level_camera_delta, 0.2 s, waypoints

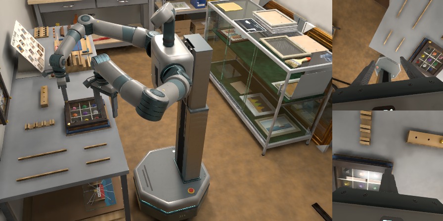R -588 1107 1472, -1 100 0, -30 0 95, 0. L -263 907 1115, 0 100 0, -83 0 55, 90. Base. Camera 1190, 1 63 78, 100 -2 0

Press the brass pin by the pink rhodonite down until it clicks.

R500514501500500499500 L498500500500500500500 B500500500
